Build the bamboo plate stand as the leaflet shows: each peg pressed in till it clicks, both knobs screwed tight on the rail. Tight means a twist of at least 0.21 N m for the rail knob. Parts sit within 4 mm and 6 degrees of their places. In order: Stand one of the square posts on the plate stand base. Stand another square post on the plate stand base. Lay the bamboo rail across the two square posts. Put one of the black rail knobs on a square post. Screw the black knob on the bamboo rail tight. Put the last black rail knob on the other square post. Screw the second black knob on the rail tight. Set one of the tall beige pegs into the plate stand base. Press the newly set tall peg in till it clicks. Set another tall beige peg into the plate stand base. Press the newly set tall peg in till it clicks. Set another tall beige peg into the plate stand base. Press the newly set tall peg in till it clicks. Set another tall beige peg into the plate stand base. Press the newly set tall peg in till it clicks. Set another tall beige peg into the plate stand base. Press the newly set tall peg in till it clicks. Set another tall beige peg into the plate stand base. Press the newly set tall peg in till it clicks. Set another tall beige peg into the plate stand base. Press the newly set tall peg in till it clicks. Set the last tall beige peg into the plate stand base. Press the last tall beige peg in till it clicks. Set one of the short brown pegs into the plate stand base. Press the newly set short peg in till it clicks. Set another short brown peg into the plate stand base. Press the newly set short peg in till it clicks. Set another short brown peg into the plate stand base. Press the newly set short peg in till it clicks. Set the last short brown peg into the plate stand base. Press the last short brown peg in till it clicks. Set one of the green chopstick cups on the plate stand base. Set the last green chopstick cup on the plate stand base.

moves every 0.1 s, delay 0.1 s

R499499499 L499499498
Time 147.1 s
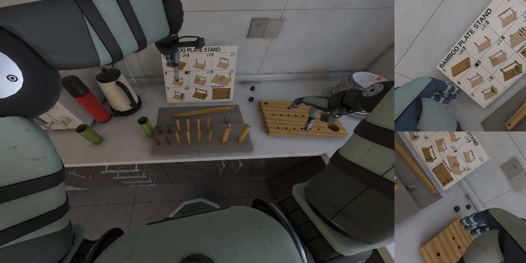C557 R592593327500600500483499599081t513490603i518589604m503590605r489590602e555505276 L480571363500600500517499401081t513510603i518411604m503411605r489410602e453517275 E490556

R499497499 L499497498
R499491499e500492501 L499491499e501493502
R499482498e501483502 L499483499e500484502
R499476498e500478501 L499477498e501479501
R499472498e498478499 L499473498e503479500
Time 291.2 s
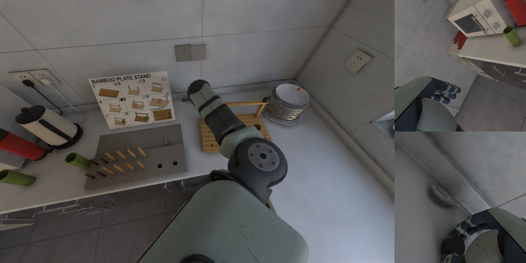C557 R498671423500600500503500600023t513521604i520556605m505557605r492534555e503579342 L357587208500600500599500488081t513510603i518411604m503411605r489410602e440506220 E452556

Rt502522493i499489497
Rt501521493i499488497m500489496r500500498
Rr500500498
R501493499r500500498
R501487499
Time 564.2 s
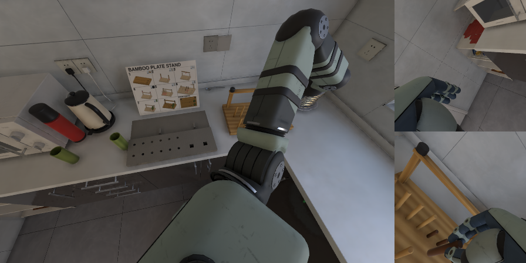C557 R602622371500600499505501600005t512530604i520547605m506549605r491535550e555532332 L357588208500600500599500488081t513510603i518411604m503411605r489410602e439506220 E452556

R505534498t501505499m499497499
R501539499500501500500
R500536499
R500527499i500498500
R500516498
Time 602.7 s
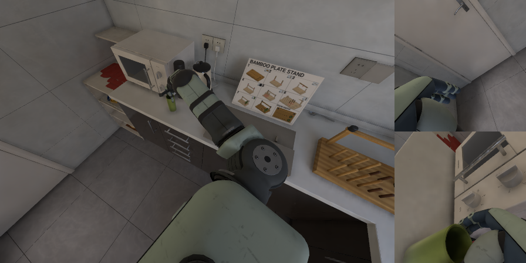C557 R457649416500600500453500588050t513505604i520569605m505567605r492534555e492566336 L357588208500600500599500488081t513510603i518411604m503411605r489410602e440506220 E452556

Rt501519499i499492500m500493498
Rm500492498
Rt501518498i499489499m500489498r500500498
R500498499r500500498
R500493499m500490498r500500498
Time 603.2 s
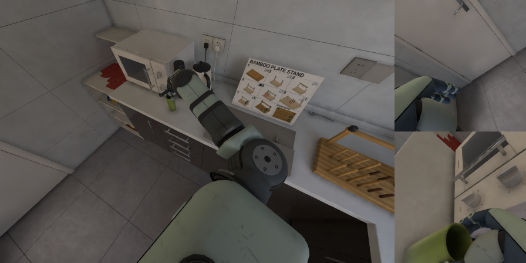C557 R457649416500600500453500588047t513509605i520568605m505567605r492534552e492566336 L357588208500600500599500488081t513510603i518411604m503411605r489410602e440506220 E452556

R501488498r500500498
R501484498
R501482498r500501498
R501483499
R501488499
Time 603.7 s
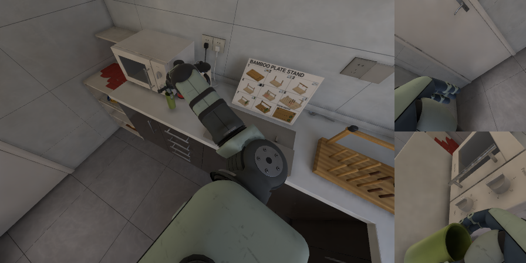C557 R457642416500600500453500588047t513508605i520568606m505567605r492534549e492562336 L357588208500600500599500488081t513510603i518411604m503411605r489410602e440506220 E452556

R500493499
Rr500501499
hold
R501499498
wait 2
R502489498
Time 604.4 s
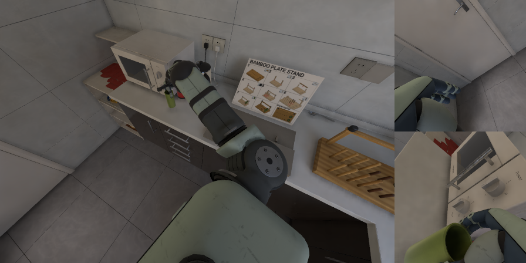C557 R457640415500600500453500588047t513508605i520568606m505567605r492536547e492559335 L357588208500600500599500488081t513510603i518411604m503411605r489410602e440506220 E452556

R503477496
R504465491
R506456487
R508450484
R510449481e500462479
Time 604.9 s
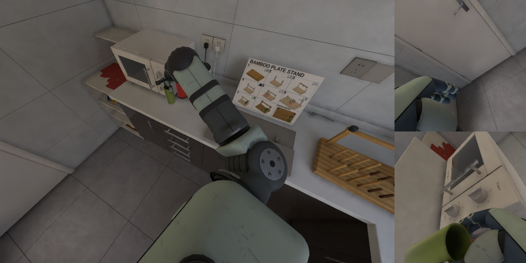C557 R458627412500600500453500588047t513509605i520568606m505567605r492536547e492547331 L357588208500600500599500488081t513510603i518411604m503411605r489410602e440506220 E452556

R510452481
R510459482500500499500
R508474485
R506487489
R504495495
